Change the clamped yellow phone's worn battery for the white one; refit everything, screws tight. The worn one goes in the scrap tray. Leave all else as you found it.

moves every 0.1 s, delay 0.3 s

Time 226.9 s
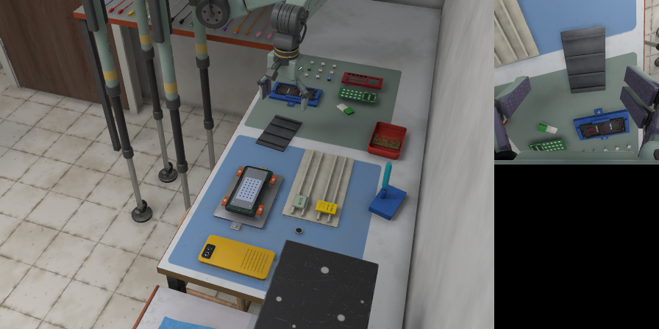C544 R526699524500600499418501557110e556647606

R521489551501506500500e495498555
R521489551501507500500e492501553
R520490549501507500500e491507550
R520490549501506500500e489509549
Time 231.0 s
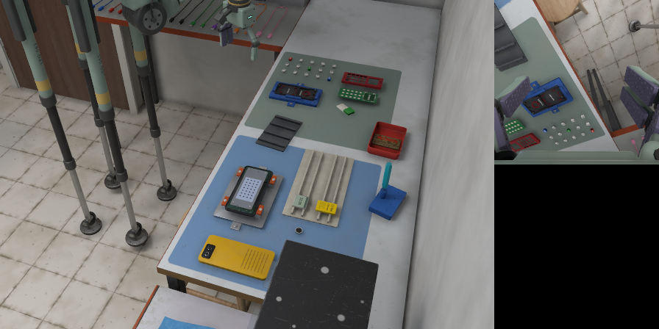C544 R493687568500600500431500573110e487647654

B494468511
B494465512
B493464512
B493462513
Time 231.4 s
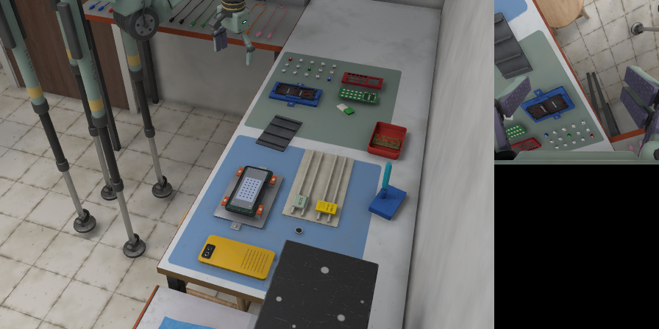C544 R489687561500600500429500571110e482647649

B493462513
B493460514
B492459514
B492458515
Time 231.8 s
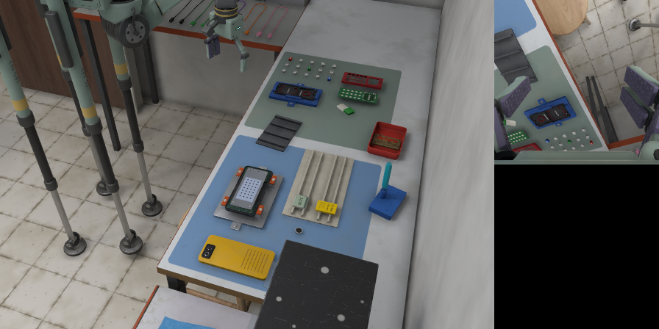C544 R485687552500600500427500568110e474647639

B492457515
B492456515
B492454516
B492454516
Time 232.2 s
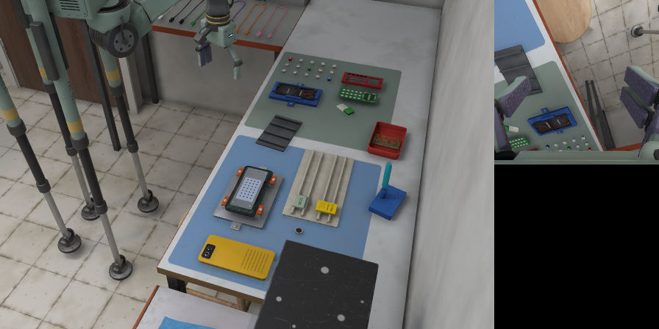C544 R479687540500600500424500565110e464647625

B491454516
B491454516
B491453516
B491452516
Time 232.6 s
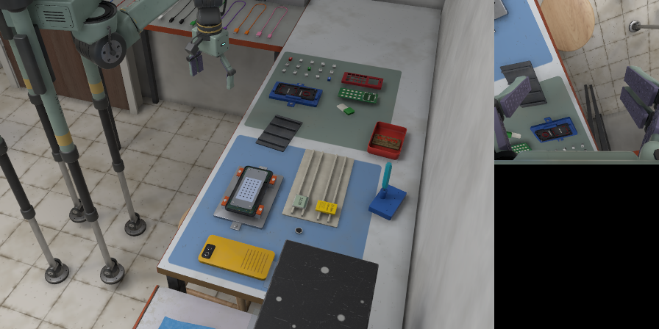C544 R475687529500600500421500561110e457647615

B492452516
B492452517
B491452517
B491452517
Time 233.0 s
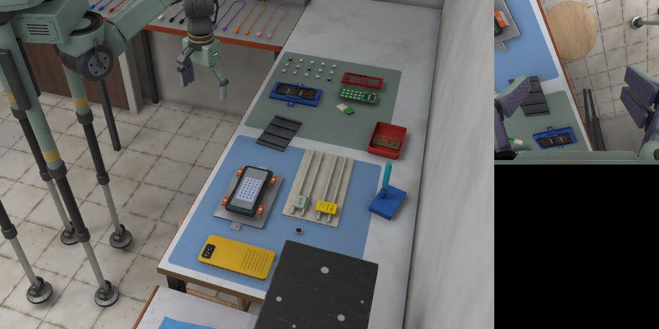C544 R470687515500600500418500557110e446647598

B491453516
B491453516
B492454516
B492454516
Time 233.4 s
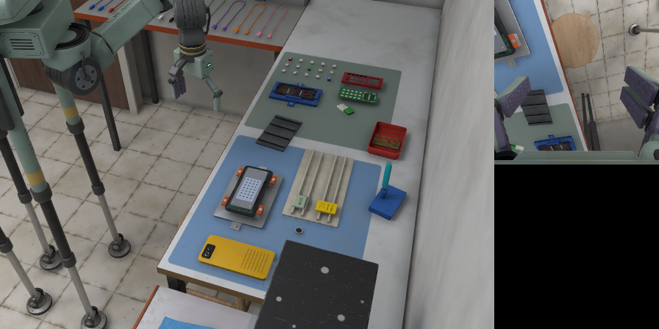C544 R466687504500600500416500554110e440647587

B492455515
B492456515
B492456515
B492458514
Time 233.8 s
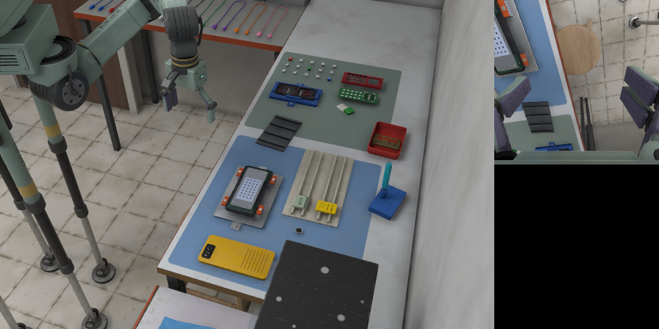C544 R463687491500600500413500549110e433647573

B492458514
B492460514
B493462514
B493464513
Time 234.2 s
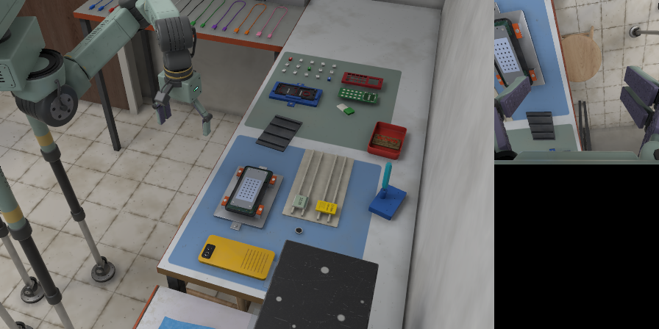C544 R461687478500600500411500546110e427647559

B493465512
B493465512
B494466511
B495469510
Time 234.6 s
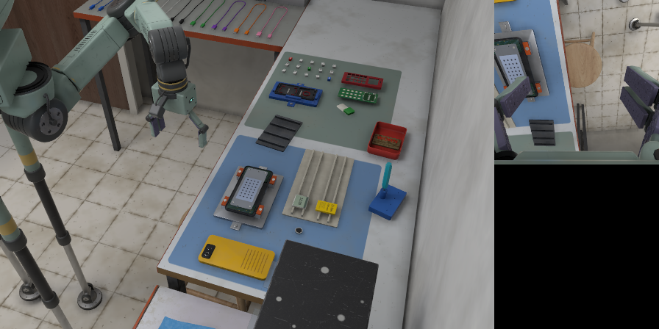C544 R459687466500600500409500542110e421647544

B495471510
B495473510
B495475509
B495477508
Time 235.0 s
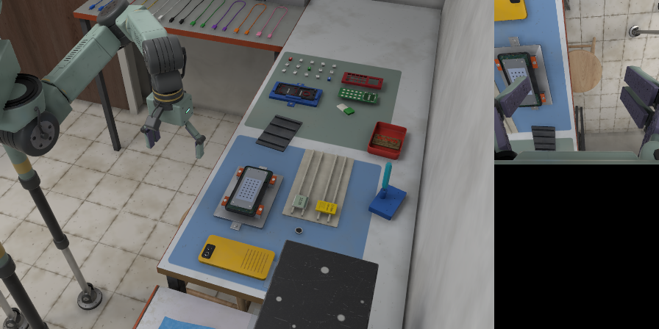C544 R458687457500600500408500539110e417647534

B496478507
B496480507
B497482506
B497485505
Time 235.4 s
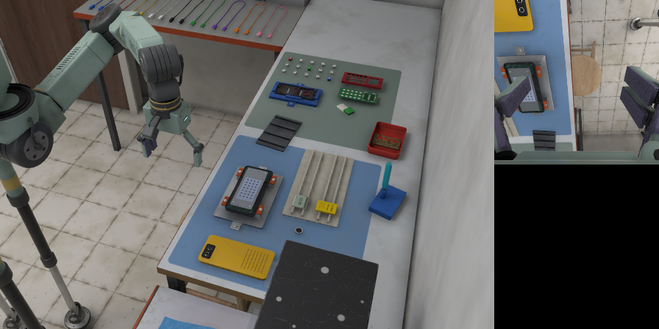C544 R457687451500600500407500536110e415647528

B497487504
B498489504
B498491503
B499494502
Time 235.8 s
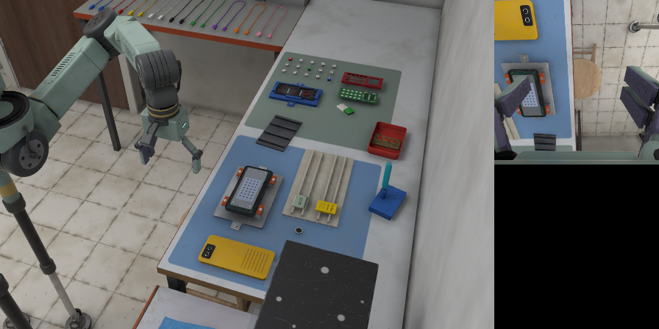C544 R457687445500600500406500535110e413647521

B499496501
B500498501
B507495501
B520489500
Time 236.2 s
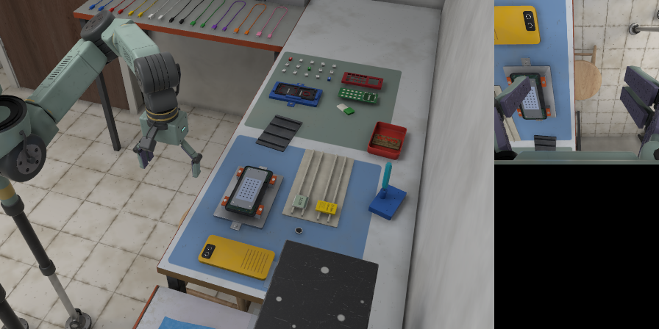C544 R457687443500600500406500534110e413647519

B533482500
B538479500
B534480501
B520488500
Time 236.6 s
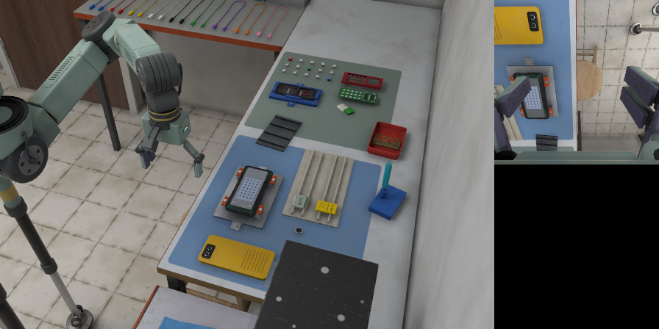C544 R462687441500600500406500534110e420647516

hold
hold
hold
hold
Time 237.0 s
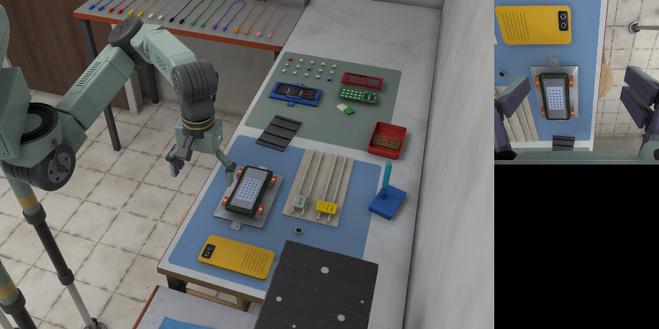C544 R476687436499600500406499534110e431647512

hold
hold
hold
B508496501
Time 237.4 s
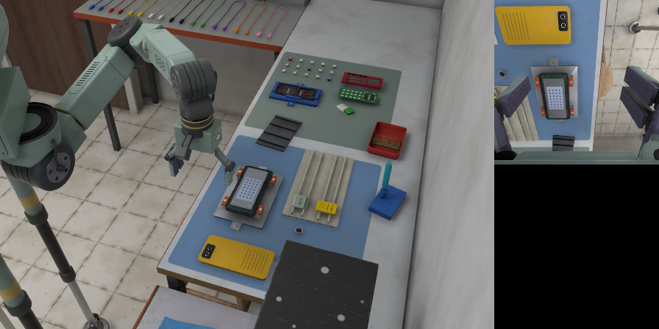C544 R475687436500600500406500534110e431647512

B521490501
B536484502
B546480503
B550478504
B549478504
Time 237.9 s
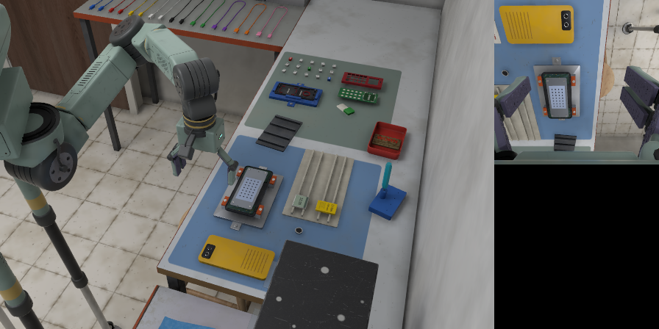C544 R480686435500600500406500534110e439647510

B540482503
B528488502
B512495500
hold
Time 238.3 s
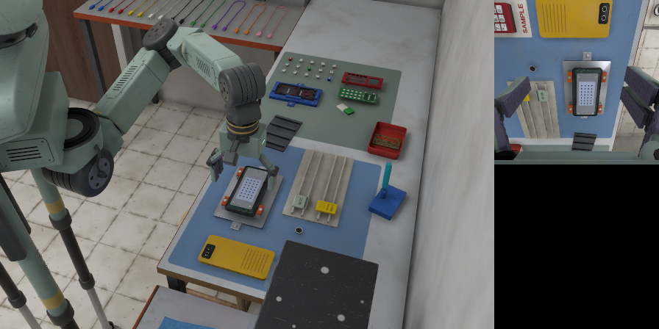C544 R503687432500600500405500533110e459647506

hold
hold
hold
hold
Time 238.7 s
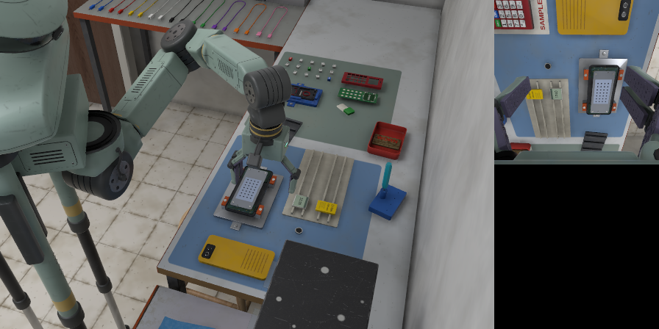C544 R508687431500600500405500532110e462647506

hold
R505501501500501500460
R511501502500501500460
R522502504500502500460
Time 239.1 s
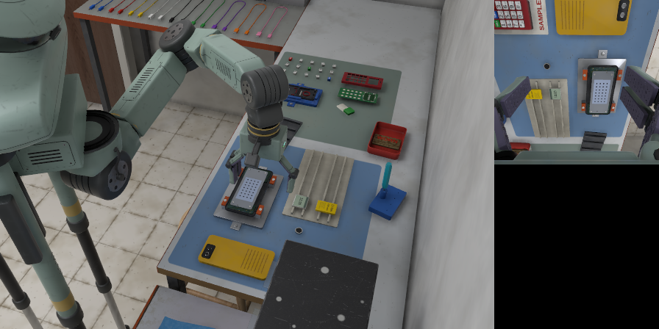C544 R507687431500600500405500532110e462647506

R532503507500504500460
R542504509500506500460
R548504510500506500460
R551505510500506499460
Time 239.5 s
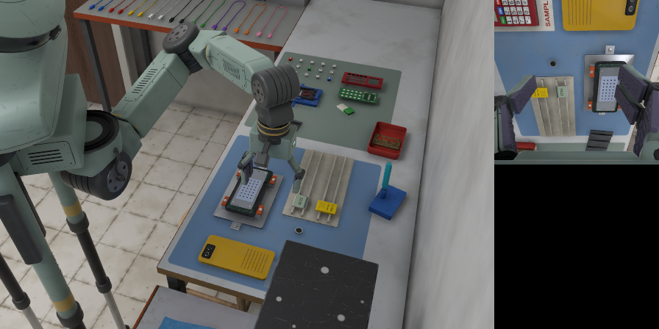C544 R514687432500600500406500535094e464648505

R552506510500507499468
R553506510500507499500e519492481
R553505511500507499500e519490479
R552506511501507498500
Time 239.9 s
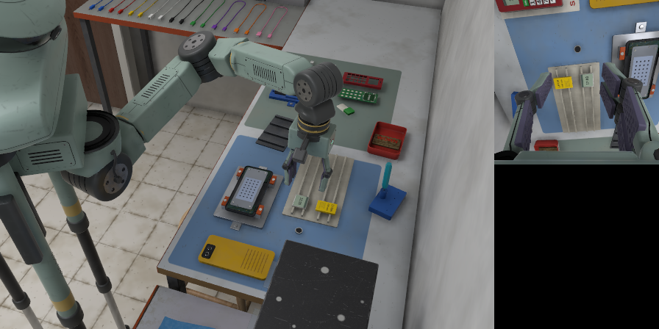C544 R537690436499600499410499545053e476652498

R552510510501507498500
R550515509500506499500
R544519509500505499500
R532522507500504499500
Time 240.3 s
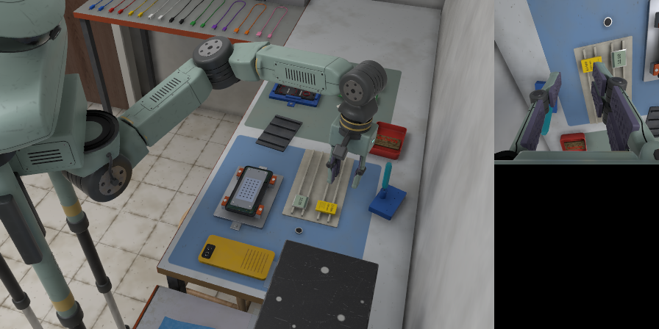C544 R556692440499600500415499552040e483650491

R521522504
R510518502501501499500
R504512501
R501506500
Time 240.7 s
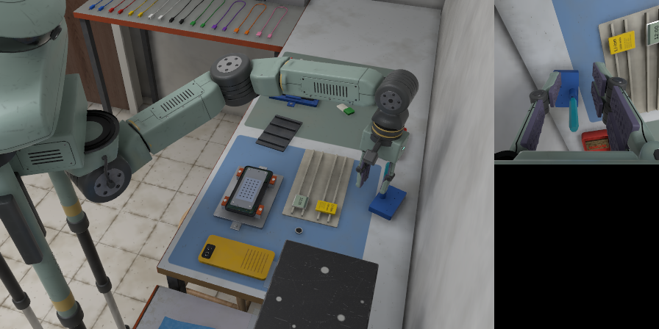C544 R572700443499600499418499558040e492655482

R500502500500500499500
hold
hold
R503503504
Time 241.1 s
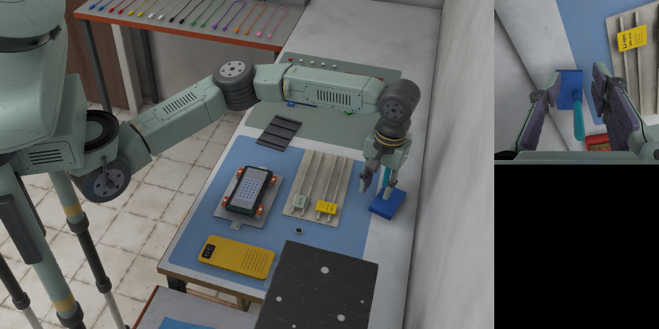C544 R574705444500600500419500558040e493658481

R506507509499500500500
R512514518
R517519526
R519521528
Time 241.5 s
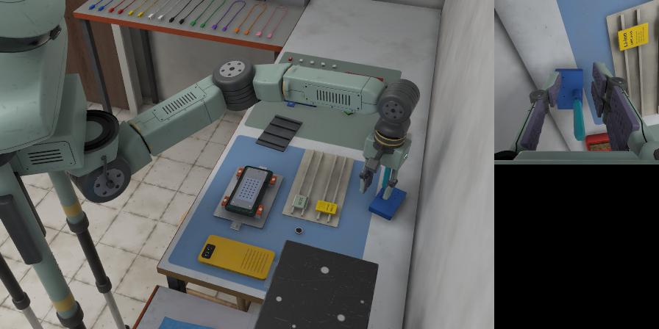C544 R575706445500600500419500558040e493658481

R517518525500500500494
R513512519
R508507511
R503503505501500499500
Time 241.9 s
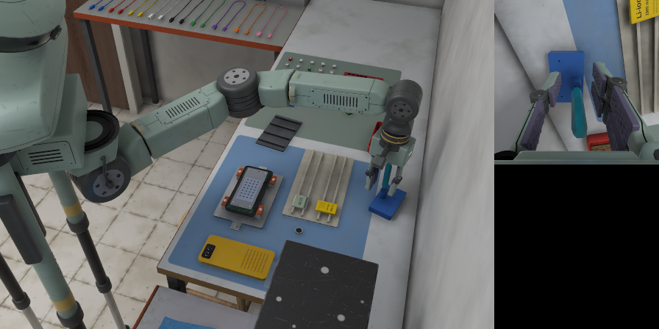C544 R583714456499600499419500558039e496663479

hold
hold
hold
hold
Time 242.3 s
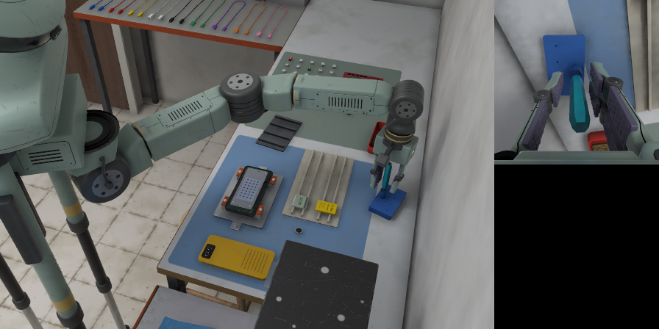C544 R585716459500600500419500558034e497664478

R500500500500500500466
hold
hold
hold
hold
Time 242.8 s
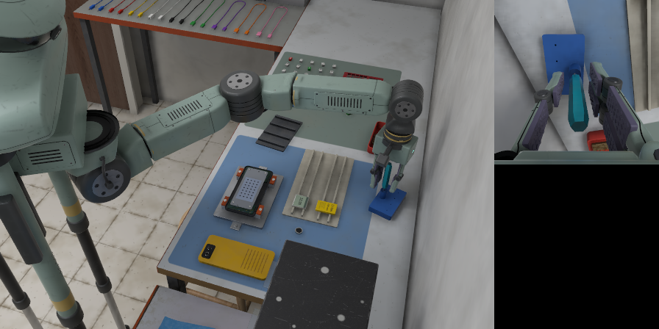C544 R585716459500600500419500558030e497664478

R500500500
hold
hold
hold
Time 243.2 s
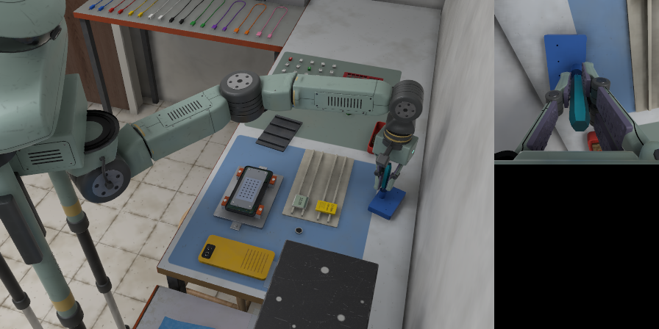C544 R585716459500600500419500558012e497664478

hold
R500494500
R500487500
R500478500
R499472500500499500500
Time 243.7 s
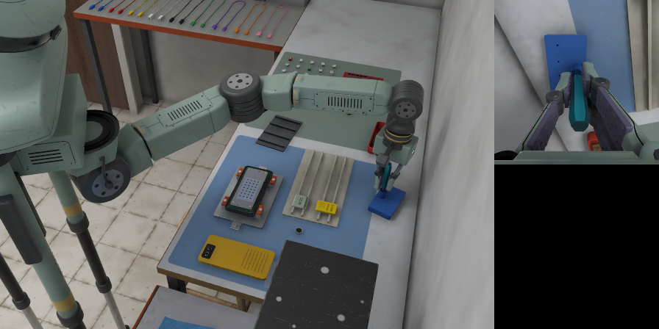C544 R585716459500600500419500558012e497664478

R496474500500496500500
R491480499500490500500
R482489498500481501500
R472494497500471501500
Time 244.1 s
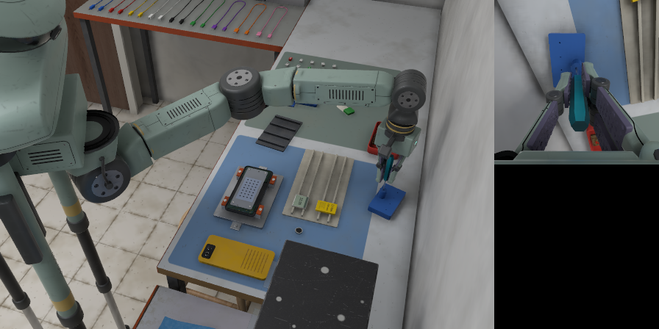C544 R585708459500600500418500558012e497660476

R463497497500461500500
R456498496499454500500
R452499495499450501500
R450500495499448501500
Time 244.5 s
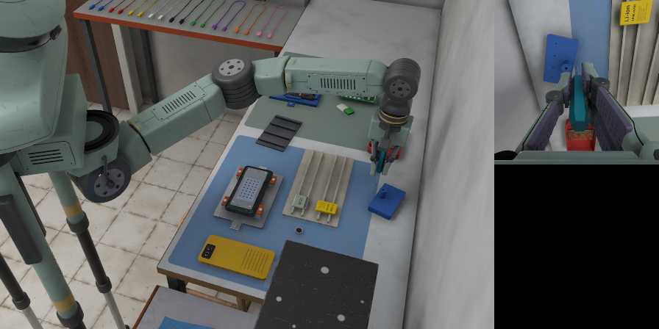C544 R577702458500600500406500534012e492656483

R450501495499447501500
R450501495499448501500
R450501495499448501500
R450500495499447501500
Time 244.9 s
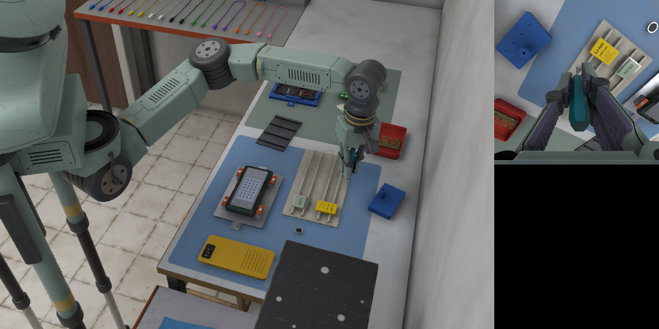C544 R558701457501600501406501465012e478653497

R449500495499446501500e465494517
R451501495499448501500e467500516
R451501495499448501500e468504515
R450500495499447501500e464496512
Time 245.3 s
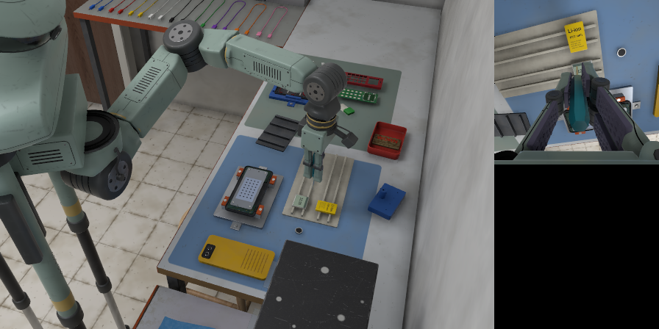C544 R537702455501600500457501410012e462646505

R451500495499449501500e467501511
R453501495499450501500e466498508
R457502495499454501500e469501508
R463502496500460501500e474503507
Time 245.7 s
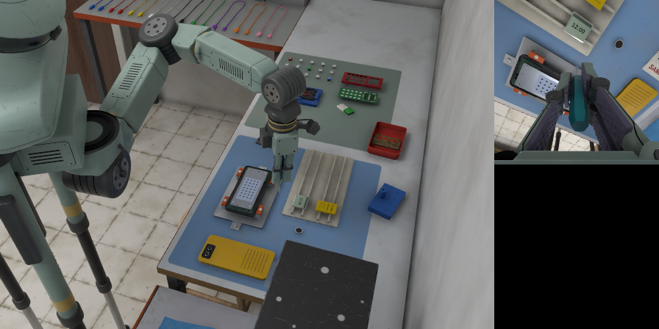C544 R516702453501600500531500405012e447645512

R470503497500467501500e478500504
R477503498500475501500
R484503498499484501500
R491504499499491500500
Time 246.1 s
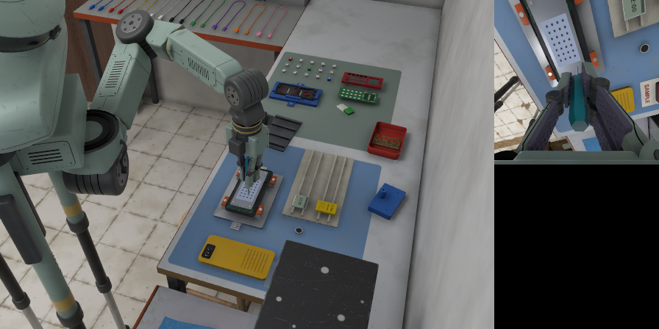C544 R496703451501600500586499449012e432645516

hold
R499501500500499500500
hold
hold
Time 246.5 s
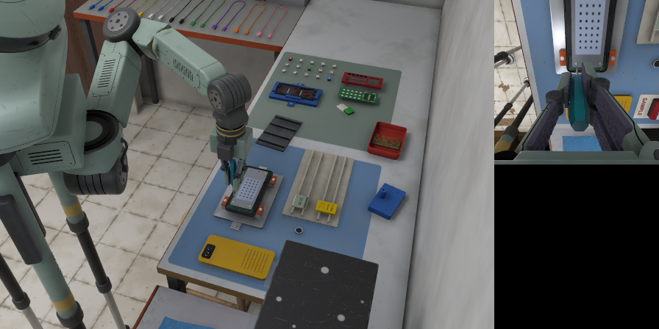C544 R490704450500600500595500469012e427644515

R501500500500496500500e504508503
R500501500500491500500e506515505
R500503500500483501500
R500505500500477501500
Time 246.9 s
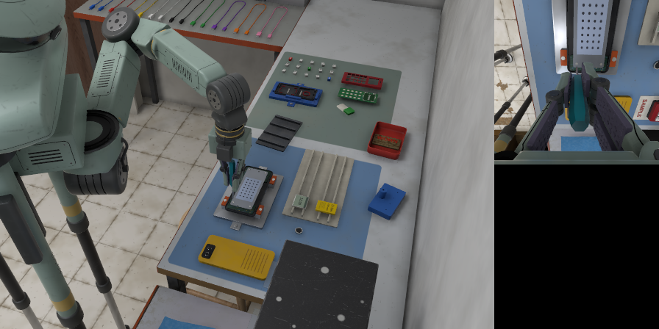C544 R490704450500600500595500470012e427644515

R500505500501475500500
R499504500500477499500e495491496
R499503500500483500500e496495499
R500502500500490500500
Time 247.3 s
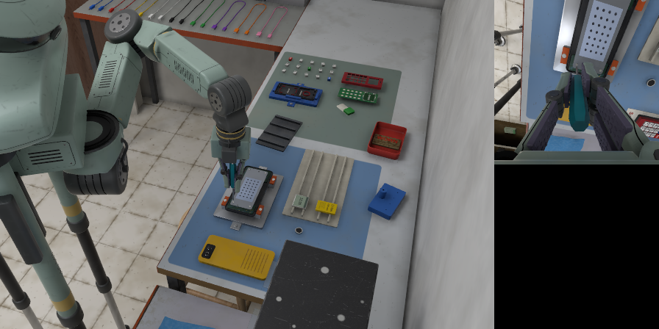C544 R490706450499600500600501496012e428645516

R501502499
R501503499500499500500
R499502500
R498501502
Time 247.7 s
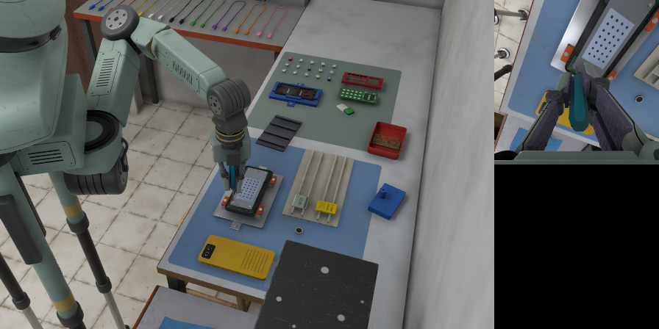C544 R490707450500600500598500518012e427642515

R500500501
R503500499
R501500500
R498500502
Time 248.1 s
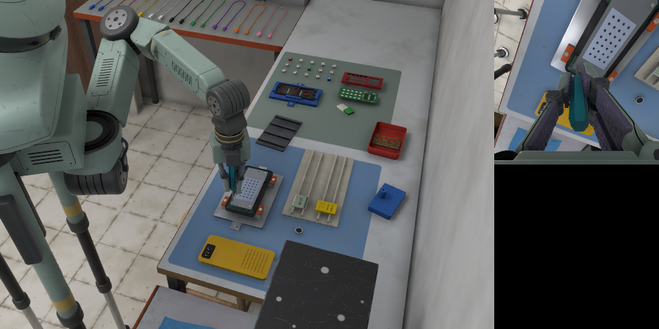C544 R490708450500600500598500518012e426642515

R499500501
R503500499
R502501499
R500502500
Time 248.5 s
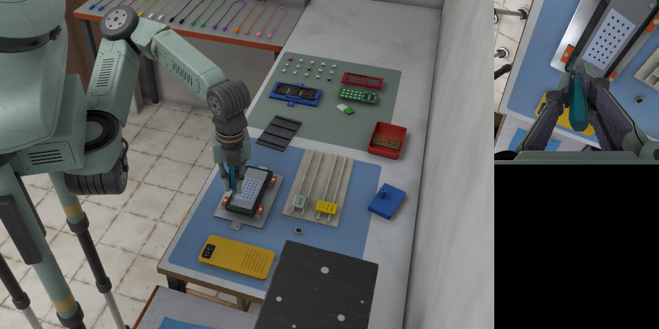C544 R490708451500600500598500518012e427642515

R499502500
hold
hold
R500500500
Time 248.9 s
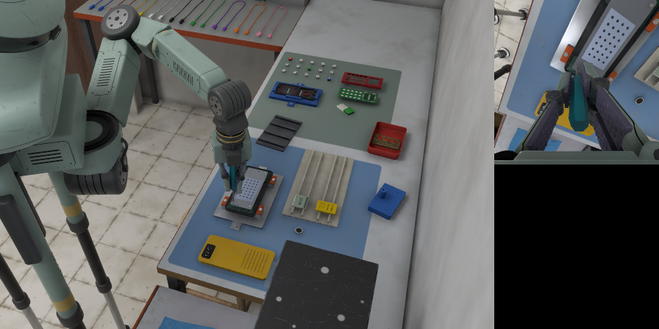C544 R490708450500600500598500518012e427642515

R500498500
R501498503
R502499505
R501502504
R500504501
